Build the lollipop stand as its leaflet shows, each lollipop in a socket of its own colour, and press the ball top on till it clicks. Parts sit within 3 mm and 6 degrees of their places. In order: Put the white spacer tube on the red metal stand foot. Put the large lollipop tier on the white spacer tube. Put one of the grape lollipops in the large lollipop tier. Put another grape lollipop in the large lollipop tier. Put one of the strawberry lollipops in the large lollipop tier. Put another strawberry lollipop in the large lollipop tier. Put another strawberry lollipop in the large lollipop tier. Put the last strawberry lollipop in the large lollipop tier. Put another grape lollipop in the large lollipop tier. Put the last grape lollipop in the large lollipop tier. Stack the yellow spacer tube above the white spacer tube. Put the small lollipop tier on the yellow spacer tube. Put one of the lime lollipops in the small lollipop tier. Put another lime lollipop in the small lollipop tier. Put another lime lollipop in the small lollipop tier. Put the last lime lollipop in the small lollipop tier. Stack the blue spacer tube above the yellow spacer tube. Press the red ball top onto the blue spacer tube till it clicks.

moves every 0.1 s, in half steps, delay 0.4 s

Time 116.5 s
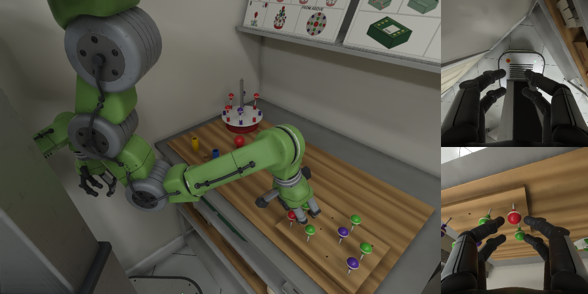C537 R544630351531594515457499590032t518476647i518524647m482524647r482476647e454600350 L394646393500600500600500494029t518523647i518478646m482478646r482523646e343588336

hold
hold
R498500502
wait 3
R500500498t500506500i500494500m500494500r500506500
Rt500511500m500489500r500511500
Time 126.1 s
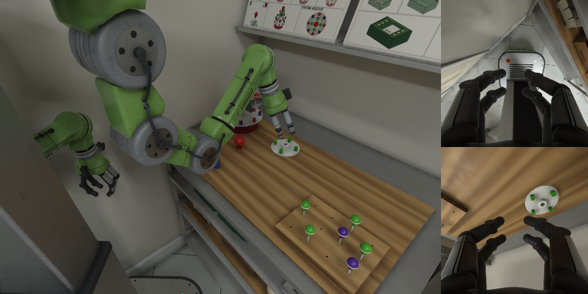C537 R549613418538592498502501600032t518476647i518524646m482523647r482476647e479594373 L394646393500600500600500494029t518523647i518478646m482478646r482523646e343588336

R525510396498524498500
R527508396498524496500
R525508396500524496500
R525508396500524496500
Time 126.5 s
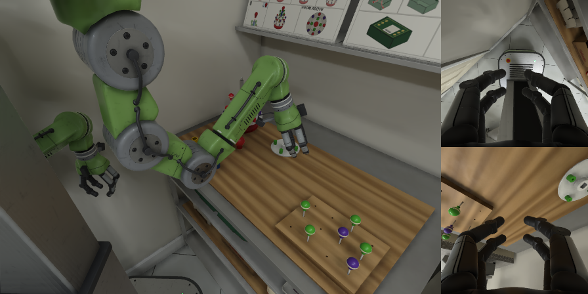C537 R555614395539592491520501598032t518476647i518524646m482523647r482476647e477597364 L394646393500600500600500494029t518523647i518478646m482478646r482523646e343588336

R525510396498524496500
R526510398498524496500
R526512398498524496500
R526514398498524496500
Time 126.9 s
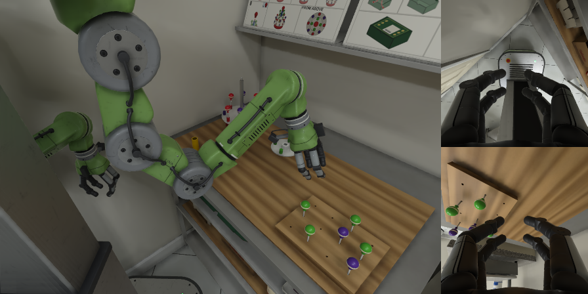C537 R560617373539591484537501593032t518476647i518524646m482523647r482476647e476599357 L394646393500600500600500494029t518523647i518478646m482478646r482523646e343588336

R524518404498522498500
R520522417500520498500
R513528442500514496500
R506532469498510498500
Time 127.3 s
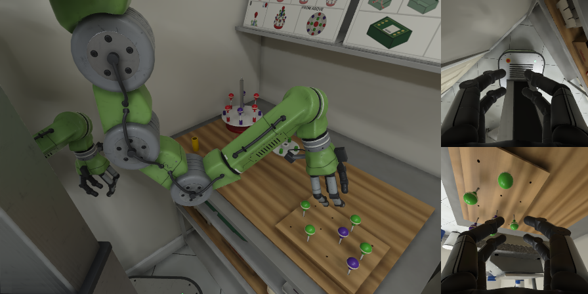C537 R566619350537590477553500585032t518476647i518524646m482523647r482476647e476600353 L394646393500600500600500494029t518523647i518478646m482478646r482522646e343588336

R502532488498504498500
R500530496
R498518500
hold
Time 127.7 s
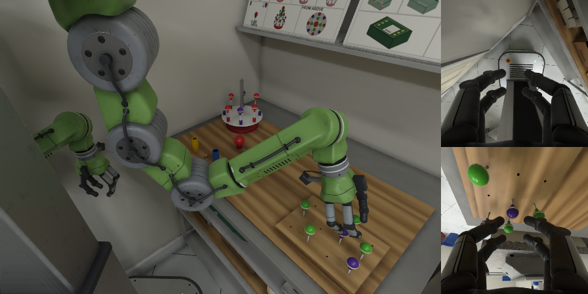C537 R570626334534589472564500577032t518476647i518524646m482523647r482476647e478601350 L394646393500600500600500494029t518523647i518478646m482478646r482523646e343588336

hold
R498500500
hold
hold
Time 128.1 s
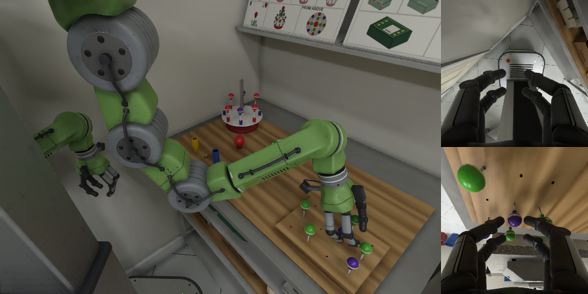C537 R570630334535589471564500577032t518476647i518524646m482523647r482476647e477602350 L394646393500600500600500494029t518523647i518478646m482478646r482523646e343588336

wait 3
R498498500
hold
hold
R498500502t500503500i500498500m500497500r500503500
Rt500509500i500492500m500492500r500508500
Rt500504500i500498500m500498500r500502500
Rt500505498i500493498m500493498r500507498
Rt500504498i500493498m500493498r500507498
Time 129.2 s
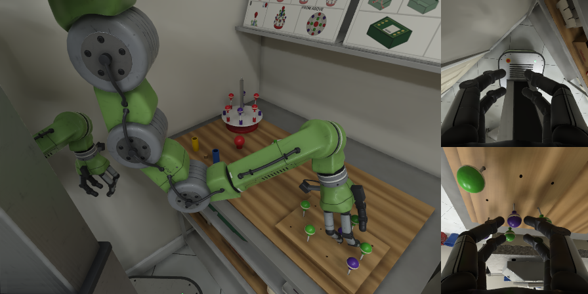C537 R570630334535589471564500577032t518476647i518524646m482523647r482476647e476602350 L394646393500600500600500494029t518523647i518478646m482478646r482523646e343588336

Rm500492498r500508498
Rt500504499
R498494500
R498476500
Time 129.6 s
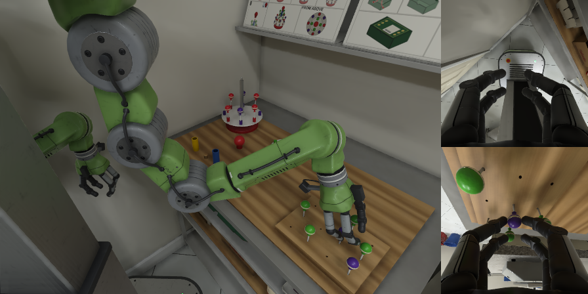C537 R570630334535589471564500577022t518482646i518519646m482519646r482481646e476602350 L394646393500600500600500494029t518523647i518478646m482478646r482523646e343588336

R498456500t500505499i500494499
R498446500
R499446506500498500500
R494452531500490500500
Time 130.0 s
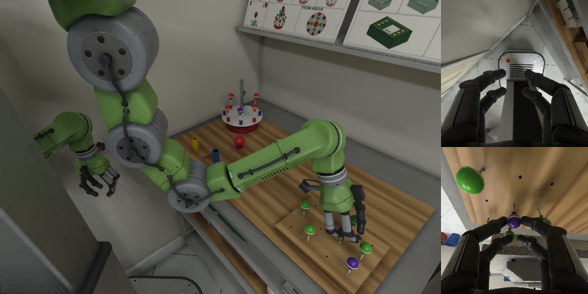C537 R570630334535589471564500577020t518482646i518518646m482511644r482489644e476602350 L394646393500600500600500494029t518523647i518478646m482478646r482523646e343588336

R487460558500480500500
R482470581500474500500
R478476597500472500500
R477484604500470502500
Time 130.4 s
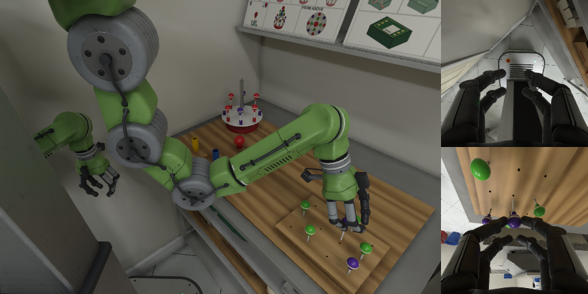C537 R570620335536589471563500578019t518483646i518518647m482511644r482489644e480600350 L394646393500600500600500494029t518523647i518478646m482478646r482523646e343588336

R479488605500470502500
R479492605502470500500
R477494606502470500500
R477494604500468500500
